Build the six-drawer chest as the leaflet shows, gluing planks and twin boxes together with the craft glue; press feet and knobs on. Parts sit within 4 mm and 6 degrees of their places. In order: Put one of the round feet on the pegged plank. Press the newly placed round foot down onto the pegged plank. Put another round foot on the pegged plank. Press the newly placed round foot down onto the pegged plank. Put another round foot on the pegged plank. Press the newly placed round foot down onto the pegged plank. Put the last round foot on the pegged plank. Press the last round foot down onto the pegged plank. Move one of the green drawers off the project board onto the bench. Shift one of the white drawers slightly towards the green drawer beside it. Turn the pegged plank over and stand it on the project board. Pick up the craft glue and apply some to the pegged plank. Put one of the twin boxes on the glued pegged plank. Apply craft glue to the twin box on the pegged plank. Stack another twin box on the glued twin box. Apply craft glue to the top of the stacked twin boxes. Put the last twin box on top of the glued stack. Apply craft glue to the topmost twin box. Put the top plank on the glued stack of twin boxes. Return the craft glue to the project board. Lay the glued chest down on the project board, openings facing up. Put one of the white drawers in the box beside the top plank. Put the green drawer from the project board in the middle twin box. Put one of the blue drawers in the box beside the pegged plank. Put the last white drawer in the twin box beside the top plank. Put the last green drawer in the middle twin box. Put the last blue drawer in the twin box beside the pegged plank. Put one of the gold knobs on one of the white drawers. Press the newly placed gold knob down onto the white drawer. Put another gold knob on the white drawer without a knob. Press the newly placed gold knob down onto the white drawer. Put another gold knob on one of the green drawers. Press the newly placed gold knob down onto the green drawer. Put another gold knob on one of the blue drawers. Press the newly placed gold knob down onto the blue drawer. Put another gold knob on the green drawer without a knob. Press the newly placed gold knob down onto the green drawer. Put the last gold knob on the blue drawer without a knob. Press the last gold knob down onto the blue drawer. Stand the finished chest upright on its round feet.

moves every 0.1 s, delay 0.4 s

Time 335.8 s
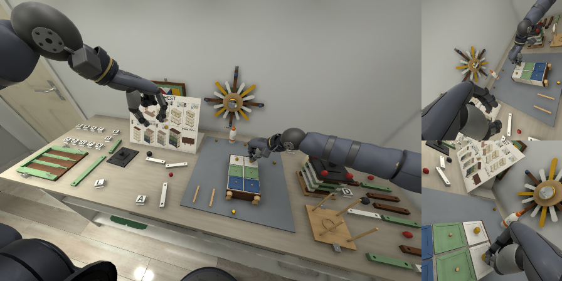C541 R551619360496600503446495584000t514540624i517549625m506543572r490541564l479540558e619554281 L464552338500600500425500434023t515473624i524434626m507434625r490460566l479460559e378528286 E513542

Rt502510497i501491497
Rt502511496i501490496m500501499
R501509500t502511496
R503498500499501499500t502506498i501494498m500500501
R506487502499504498500t502501499i500500499m500500503r500500502l500500502
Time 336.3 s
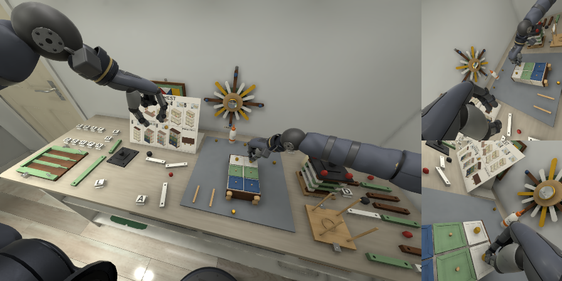C541 R551619360496600504446495584000t514541624i517550625m506543571r490541562l479540556e619554281 L464552338500600500425500434023t515473624i524434626m507434625r490460566l479460559e378528286 E513542

R519487508500514495500t501489500i498514501m500500504l500499502
R532496512501524491500t501485500i498516500m500500503l500500502
R541507514501530489500r500500502l500500502
R542514516501532488500e491497509
R541517517500531488500
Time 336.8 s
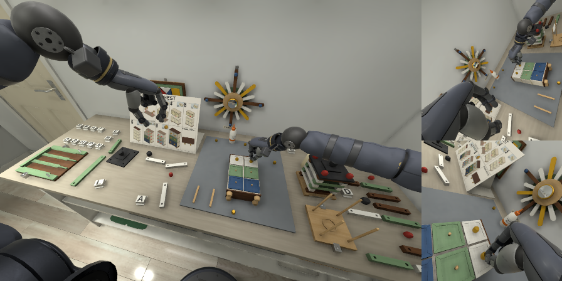C541 R552617359498600503448497585000t514541624i517552626m506544571r490541563l479540557e620553280 L464552337500600500425500434023t515473624i524434626m507434625r490460566l479460559e378528285 E513542

R538515517501528489500i500501500
R529511512501522492500
R519507507500514494500
R510504503500507497500
hold
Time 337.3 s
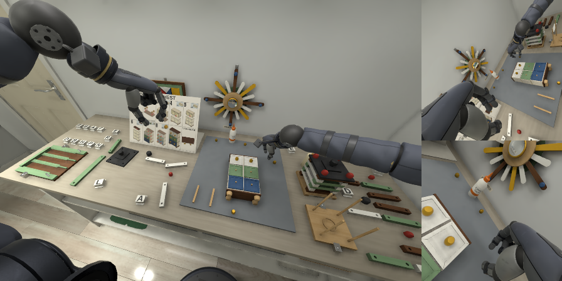C541 R571619366515599500492501600014t515526624i515567626m506544574r490540566l479539560e616550284 L464551338500600500425500434023t515473624i524434626m507434625r490460566l479460559e378528286 E513542

hold
hold
R502510499
R505520499
R507525499
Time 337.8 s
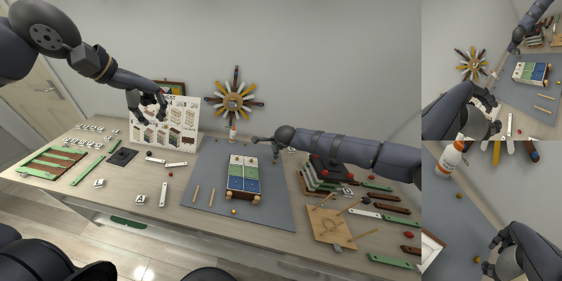C541 R583624370525597495521500598015t515526624i515567626m506544574r490540566l479539560e613552287 L464551338500600500425500434023t515473624i524434626m507434625r490460566l479460559e378528286 E513542

R507522499e500509499
R506519499e499506500
R503514499
R501509498500500499500
hold
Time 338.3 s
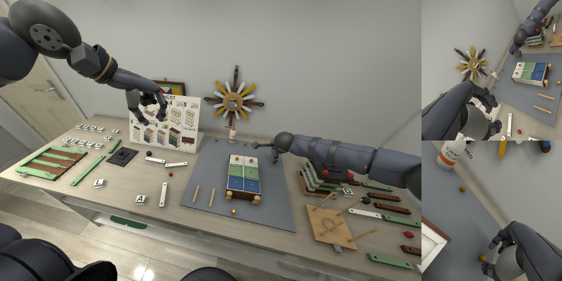C541 R584630370525597495520500598015t515526624i515567626m506544574r490540566l479539560e613556287 L464551338500600500425500434023t515473624i524434626m507434625r490460566l479460559e378528286 E513542

R500500500
Rt500504500i500495500
Rt500505500i500494500
Ri501494500
Rt500504500i501494500
Rt500503500i501494500
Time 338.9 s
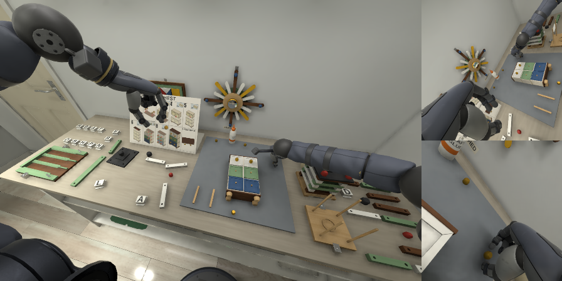C541 R586638369526596495521500598015t515526624i515567626m506544574r490540566l479539560e612560287 L464553337500600500425500434023t515473624i524434626m507434625r490460566l479460559e378528285 E513542

Rt500504500i501494500
Rt500502499i500496498
Rt501507498i501493497m500500498r500500498l500500498
Rt501509497i501492496m500500497r500500497l501500497
Ri501492498m500500497
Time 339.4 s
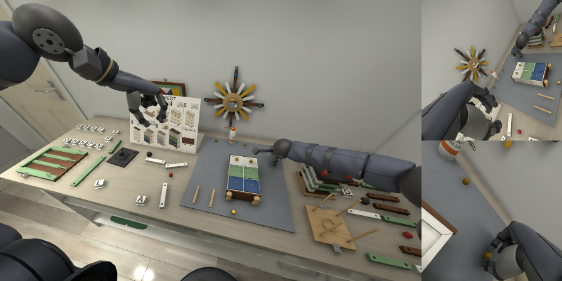C541 R586638369526596495521500598006t515531624i516560626m506544574r490540566l479539560e612560287 L464552338500600500425500434023t515473624i524434626m507434625r490460566l479460559e378528285 E513542

Rt501509498m500500497r500500497l501501497
Rm500500497r500500497
Rm500500497l500500498
R500498500m500500497r499500497l500500498
R499488499500501500500
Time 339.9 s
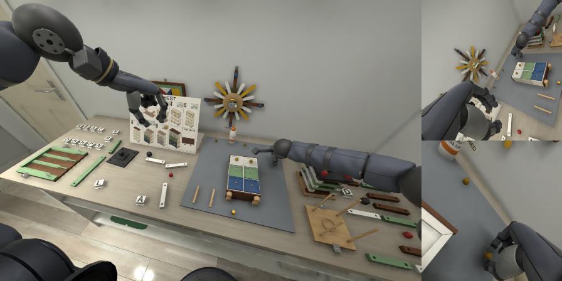C541 R586638369526596495521500598004t515532624i516558625m506544572r490540564l479539557e612560287 L464553338500600500425500434023t515473624i524434626m507434625r490460566l479460559e378528285 E513542

R497477498500502500500m500500497r500501497l500501498
R491473494500505500500
R485474490500509500500m500500497r500501498l500501498
R479475487500512500500e492486508
R476476485499514500500
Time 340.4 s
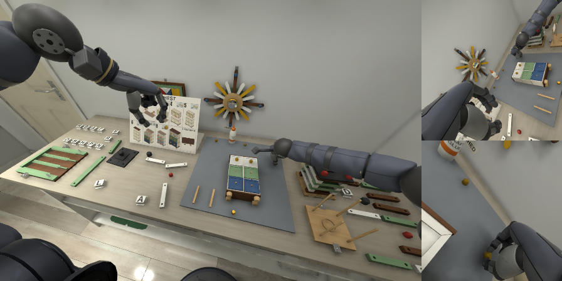C541 R586636369526597495521500598004t515532624i516558626m507544567r490540559l479540554e613559286 L464553337500600500425500434023t515473624i524434626m507434625r490460566l479460559e378528285 E513542

R475478484499515500500m500501498r500501499
R474480483500515500500
R474483483500516500500
R473485483499516500500
R473488483499516499500e478494513
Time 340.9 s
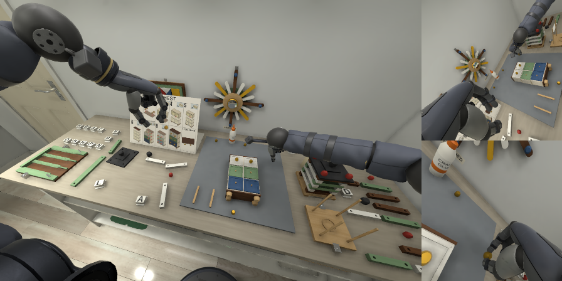C541 R577622364524597491538500593004t515532624i516558626m507544564r490541557l478541551e610552289 L464552338500600500425500434023t515473624i524434626m507434625r490460566l479460559e378528285 E513542

R473491483500516499500
R473494483500516500500e475497513
R473497482499516501500e474492512
R476503483499515500500e474494511
R479509486499513500500e477498509
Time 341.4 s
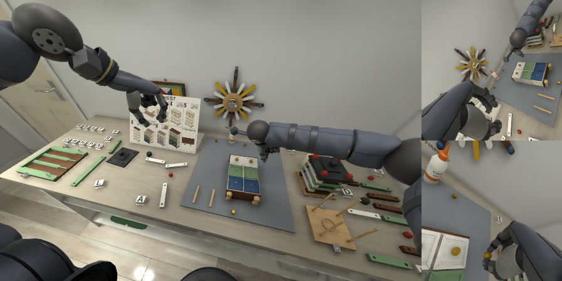C541 R563613354520597484563499578005t515532624i516558626m507545562r490542556l478541551e601548295 L464552338500600500425500434023t515473624i524434626m507434625r490460566l479460559e378528286 E513542

R487516492500508500500e484500506
R496518497500503500500
R500513499
hold
hold
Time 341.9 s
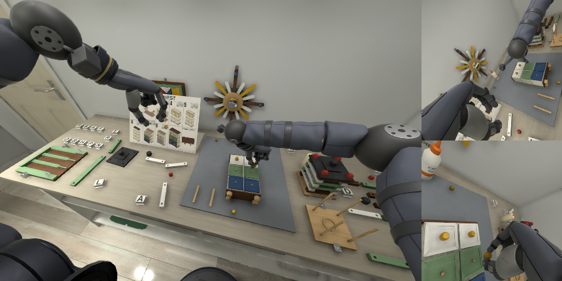C541 R549613346515597479582500557005t515532624i516558626m507545562r490542556l478541551e588546302 L464552338500600500425500434023t515473624i524434626m507434625r490460566l479460559e378528286 E513542

hold
hold
hold
R501504500501500499500
R501507501501500497500
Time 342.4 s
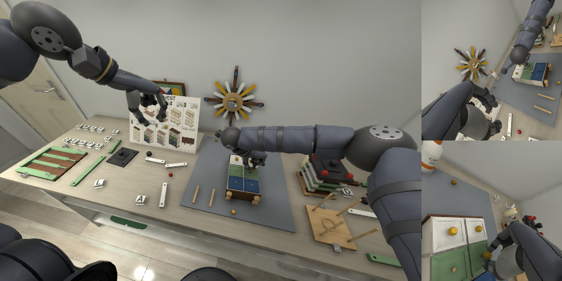C541 R547618345515596478584500555005t515532624i516558626m507545562r490542556l478541551e586548302 L464552338500600500425500434023t515473624i524434626m507434625r490460566l479460559e378528285 E513542

R501509500
R500507500
R500504500
hold
hold
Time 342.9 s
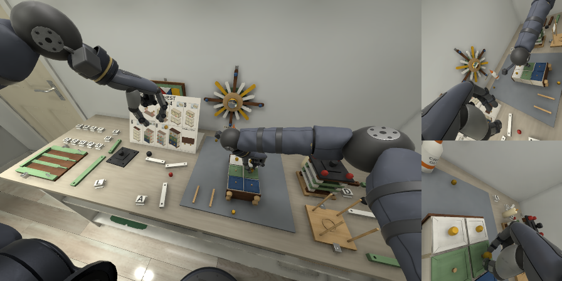C541 R548619345516596479584498555005t515532624i516558626m507545562r490542556l478541551e585548303 L464552338500600500425500434023t515473624i524434626m507434625r490460566l479460559e378528286 E513542

hold
Rt500506498i501493498
Rt500502499i500498499
Rt500499500i500501500
Rt501498500i500502500
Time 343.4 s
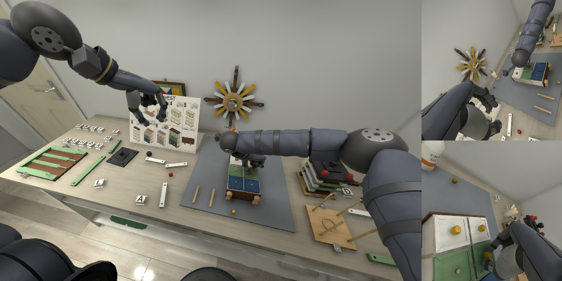C541 R548621345517596479584497555005t515532624i516558626m507545562r490542556l478541551e585550303 L464552338500600500425500434023t515473624i524434626m507434625r490460566l479460559e378528286 E513542

Rt500497500i499503500
Rt500496500i499504500
Rt500496500i499507500m500499505r500500503l500499501
Rt500499500m500499504r500499504l500498505
Ri500503499m500499508r500498508l500499504
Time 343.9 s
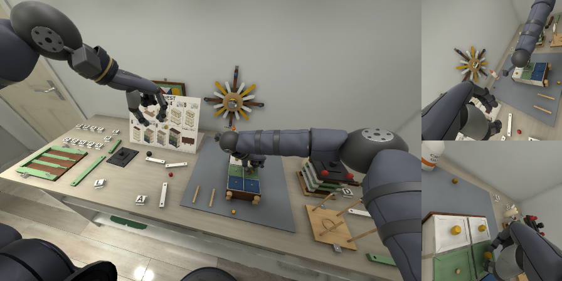C541 R548621345517596479584497555007t515531624i516559626m507545562r490542556l478541551e585550303 L464552338500600500425500434023t515473624i524434626m507434625r490460566l479460559e378528285 E513542

Rm500500505l500499503
Rl500500502
R500496500m499500502r500500502
R500492500m499500502r500500502l501500502
R501489499m500500502
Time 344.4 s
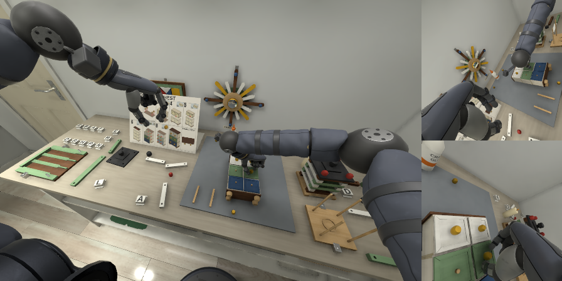C541 R548621345517596479584497555014t515526624i515567626m507544566r490541559l478540554e585550303 L464552338500600500425500434023t515473624i524434626m507434625r490460566l479460559e378528285 E513542

R501490498m500500502l500500502
R501493499m500500502l500500502
hold
hold
Rt500504500i500497500
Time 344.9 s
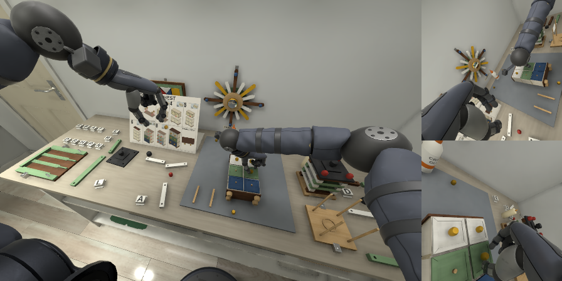C541 R548619345517596479584497555013t515527624i515567625m506544572r490540566l479539557e585548303 L464552338500600500425500434023t515473624i524434626m507434625r490460566l479460559e378528285 E513542

hold
Rt500504500i500497500
Rt500504500i500496500
hold
Rt500504500i500496500
Rt500504500i501496500
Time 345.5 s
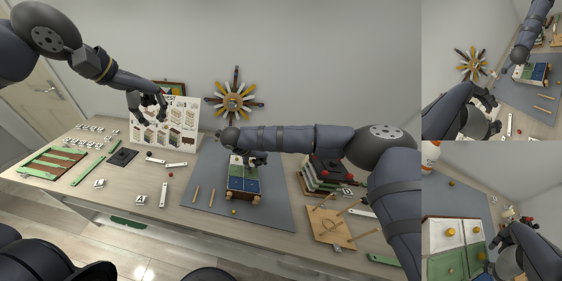C541 R548617345517596479584497555010t515530624i515565625m506543574r490540566l479539560e586547302 L464552338500600500425500434023t515473624i524434626m507434625r490460566l479460559e378528285 E513542

Rt500504500i501496500
Rt499504500i500496500
Rt500504500i500496500
Rt500504500i500496500
Rt500504500i500496500
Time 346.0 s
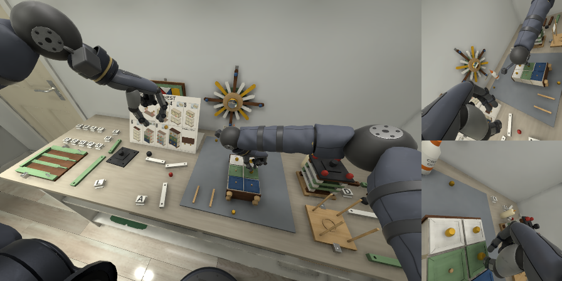C541 R548617345517596479584497555001t515536624i516559625m506544574r490540566l479539560e586547302 L464552338500600500425500434023t515473624i524434626m507434625r490460566l479460559e378528285 E513542

Rt500503500i501496500
R500503500t500505498i501495498
R500505500t502516494i503484494m500500498r500500498l500500498
R500506500t502520492i503481492m500500497r500500497l501500497
R501506500t501510497i501490497m500500497l501501497
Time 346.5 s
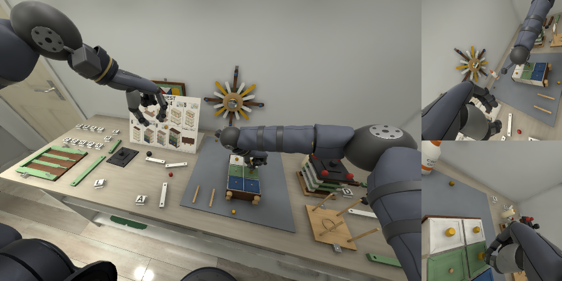C541 R548617345517596479584497555000t515541625i516554626m506544574r490540566l479539560e586547302 L464552338500600500425500434023t515473624i524434626m507434625r490460566l479460559e378528285 E513542

R501506500t501507498i500494498m500500497r500500497l501501497
R501508500m500500497r500500497
R501510499r500501498l500500499
R501512499
Rm500500501r499501501l500499501
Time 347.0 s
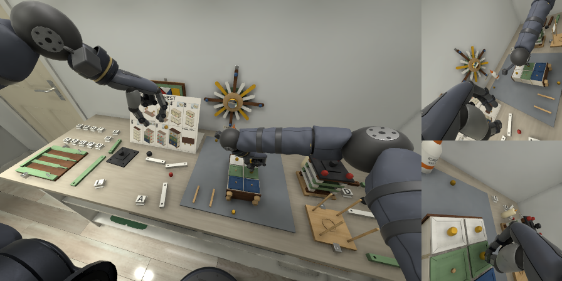C541 R548619345517596479584497555000t514542624i517552626m506544571r490540563l479540557e585548303 L464552338500600500425500434023t515473624i524434626m507434625r490460566l479460559e379528286 E513542

R502512499
hold
R502511499m500500501
hold
hold
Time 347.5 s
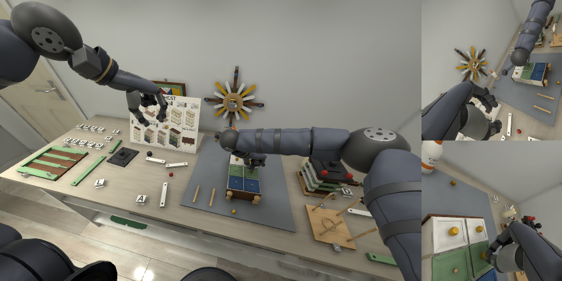C541 R548619346517596480584496555000t513542624i517552626m506544569r490541562l479540556e585549304 L464552338500600500425500434023t515473624i524434626m507434625r490460566l479460559e379528286 E513542

R502498498t503506498i501495498m500500501r500500501l500500501e502495499
R501485495t502502499i500498499m500500502r500500502l500500502e503486498
R496479487501499501500t501490500i499509500m500500503r500499503e504481497
R490480475502498502500t500484500i498515500m500500503r500499503l500500502e504476496
R486487462503497502500r500500502e503478496
R483493455503496503500i499508500r500500501e499477496
R484497458503496503500l501500501e496484498
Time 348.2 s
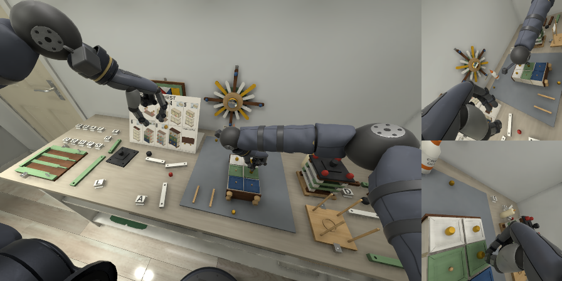C541 R548615343517596479584497555000t515541624i516553626m506544572r490541564l478539557e585546302 L464552337500600500425500434023t515473624i524434626m507434625r490460566l479460559e378528285 E513542

R485499464502496503500e496493500
R485501466502496503500e497497501
R484503466502495504500
R483505469503495504500
R483510473504494505500
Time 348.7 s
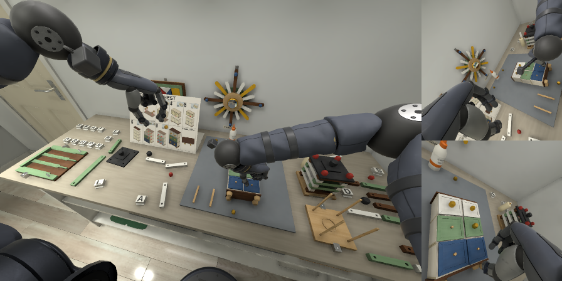C541 R540611326514598486580497560014t515526624i515567625m506544574r490540566l478539559e586535301 L464552338500600500425500434023t515473624i524434626m507434625r490460566l479460559e378528286 E513542

R484517482504493506500
R485523492504492506500
R489524502504493505500
R492521506503495504500e501518503
R496512505502497503500e503513501
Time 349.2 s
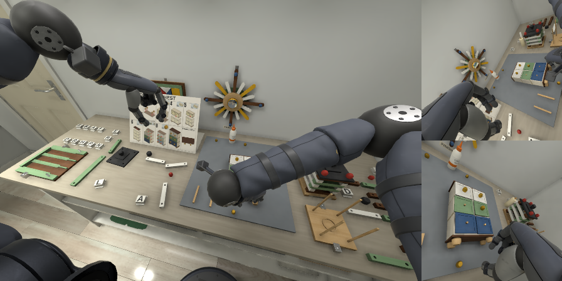C541 R530614308507600494573499568014t515526624i515567625m506544574r490540566l479539560e582537302 L464552338500600500425500434023t515473624i524434626m507434625r490460566l479460559e378528286 E513542

R499504502
hold
hold
R501511500
R501522500
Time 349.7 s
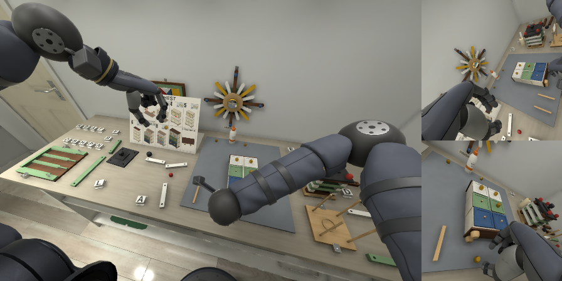C541 R525624309500600500567500575014t515526624i515567625m506544574r490540566l479539560e581545304 L464552337500600500425500434023t515473624i524434626m507434625r490460566l479460559e378528285 E513542

R500525500
R500522500
R500519500
R500516500
R500509500
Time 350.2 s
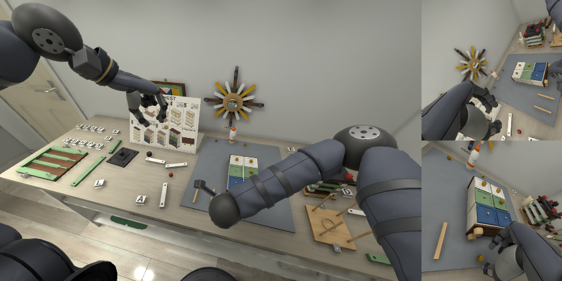C541 R526630309500600500567500575014t515526624i515567625m506544574r490540566l479539560e580549304 L464552338500600500425500434023t515473624i524434626m507434625r490460566l479460559e378528285 E513542

hold
hold
Rt500505500i500495500
hold
Rt500505500i500494500
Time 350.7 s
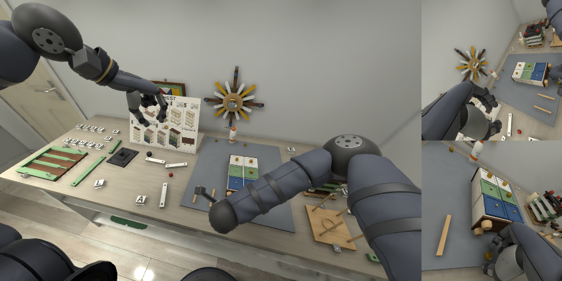C541 R526638309500600500567500575014t515526624i515567625m506544574r490540566l479539560e579555305 L464552338500600500425500434023t515473624i524434626m507434625r490460566l479460559e378528285 E513542

Rt500504500i501494500
Rt500504500i501494500
Rt500504500i501494500
Rt501503499i501495498
Rt501507498i501492497m500500498r500500497l500500498
Rt501508497i501491496m500500497
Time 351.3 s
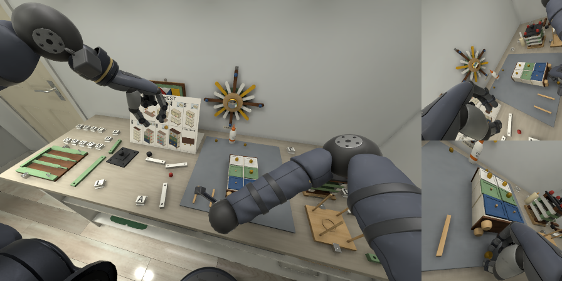C541 R526638309500600500567500575006t515532624i515561626m506544574r490540566l479539560e579555305 L464552338500600500425500434023t515473624i524434626m507434625r490460566l479460559e378528285 E513542

Rt500506498i500495498m500500497r500500497l501500497
Rt500504499i500497499m500500497r500500497
Rm500500497l500500498
Rm500500497r500501498
R500493499l500501499
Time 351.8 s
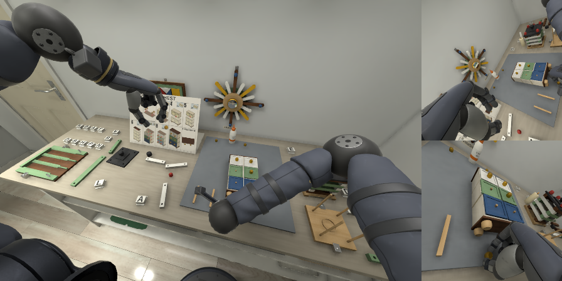C541 R526638309500600500567500575004t515532624i516559625m506544572r490540564l479539558e579555305 L464552338500600500425500434023t515473624i524434626m507434625r490460566l479460559e378528285 E513542

R500481498e500485500 Le500500499
R499471493
R496468487
R496469485
R496469489
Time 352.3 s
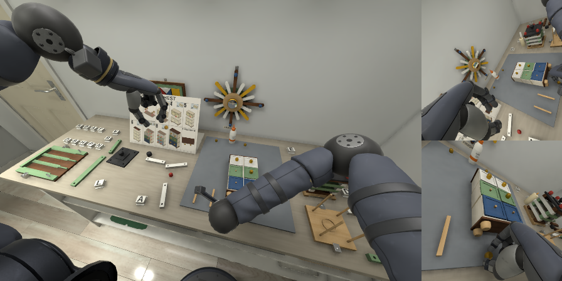C541 R525636309500600500567500575005t515532624i516559625m506544568r490541561l479540555e579555305 L464552337500600500425500434023t515473624i524434626m507434625r490460566l479460559e378528285 E513542

R498471499t501506498i501495498m500500499r500501499l500500499
R501476512t501507498i501494498m500500498r500501498
R504482522t501506499i501495499l500500498e510483494
R506488530t500503499i500497499l500500499
R508493537i500496499m500500501l501500500
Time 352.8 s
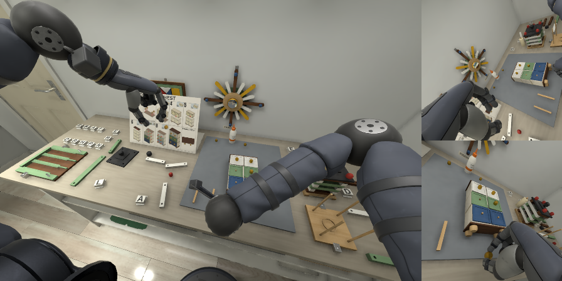C541 R524620304500600500567500575005t515532624i516559625m506544568r490541561l479540555e579545304 L464552338500600500425500434023t515473624i524434626m507434625r490460566l479460559e378528285 E513542

R509497542r500500501
R509501541t500504499l501500501
R508506536e504502499
R505512526 Le500502502
R502518512t500506499i501494499
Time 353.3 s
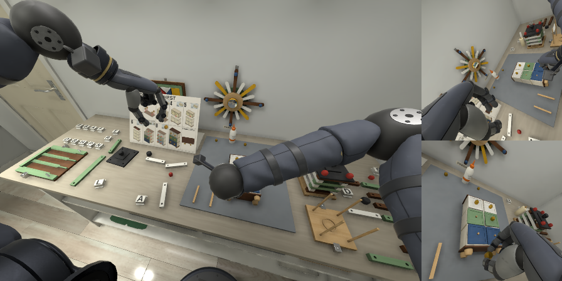C541 R527611319500600500567500575005t515532624i516559625m506544567r490542559l479540554e585538301 L464552338500600500425500434023t515473624i524434626m507434625r490460566l479460559e378528285 E513542

R501517503t500505499i501495499m500500499r500500499
R501509500t500504499i500496499
Rm500500501r499500500
Rr500500501
R499499500i501496499
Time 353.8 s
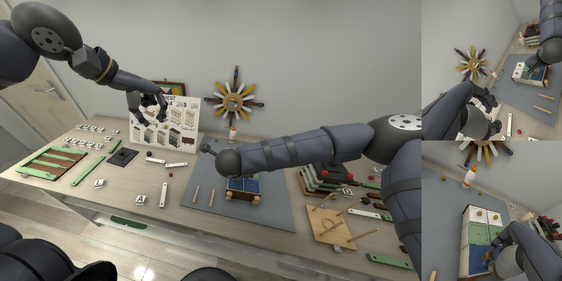C541 R530617332500600499567501575004t515533624i516560626m506544567r490542560l479540554e588541301 L464552337500600500425500434023t515473624i524434626m507434625r490460566l479460559e378529286 E513542

R499501501501500499500
R499505501501500497500
R500507500501500496500
R500507499
R500506499
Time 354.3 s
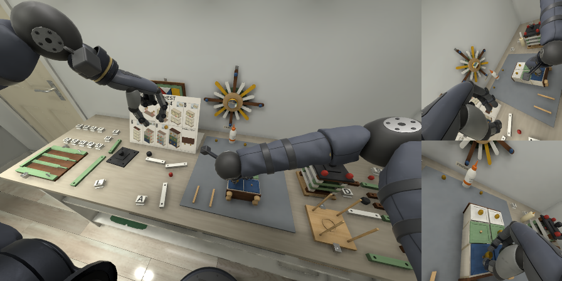C541 R530618332500600500567500575004t515533624i516560626m507544568r490542560l479540554e587542301 L464552338500600500425500434023t515473624i524434626m507434625r490460566l479460559e378529286 E513542

hold
hold
hold
Rt500503499i500497499
Rt500501500i500499500
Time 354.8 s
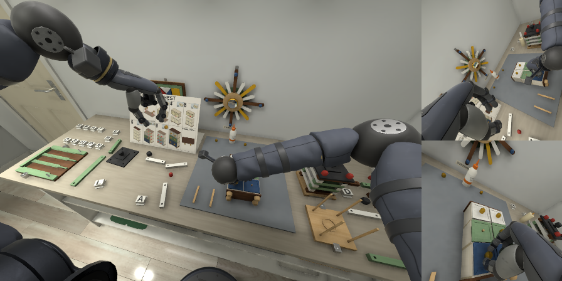C541 R530622332504600501566496575004t515533624i516560626m507544568r490542560l479540554e585544302 L464552338500600500425500434023t515473624i524434626m507434625r490460566l479460559e378528286 E513542

Rt500499500i500501500
Rt500498500i500502500
Rt500497500i500503500
Rt500496500i499504500
Ri499505500m500500502r500500502l500500502
Rr500498503l500500503
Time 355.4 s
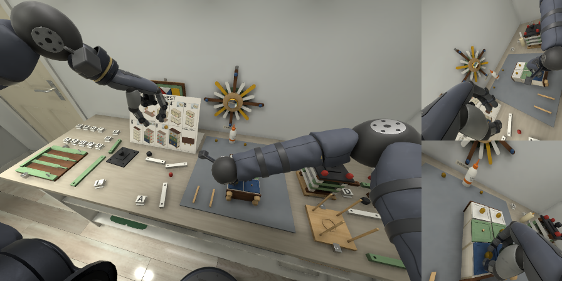C541 R530622332504600501567497575005t515532624i516561626m507544568r490542560l479540554e585544302 L464552338500600500425500434023t515473624i524434626m507434625r490460566l479460559e378528286 E513542

Rm500500502r500498503
Rm500500502r500499503
Rm500500502l500500502
R500496500i500500499m500500502r500500502
R500492500m500500502l500499501
